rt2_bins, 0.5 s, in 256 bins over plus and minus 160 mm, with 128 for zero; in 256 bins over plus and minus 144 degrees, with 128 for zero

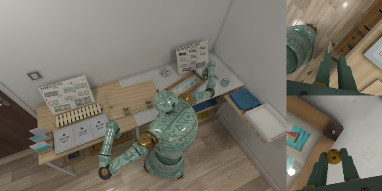R 139 -761 81, 0 0 -100, -82 -58 1, 24. L 342 328 146, 0 0 -100, 100 2 0, 14. Base. Camera -143 514 1382, 40 -42 -82, -74 -68 -1

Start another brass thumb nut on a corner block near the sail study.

0 134 115 125 128 128 128 255 128 128 128 128 128 128 223 128 128 128
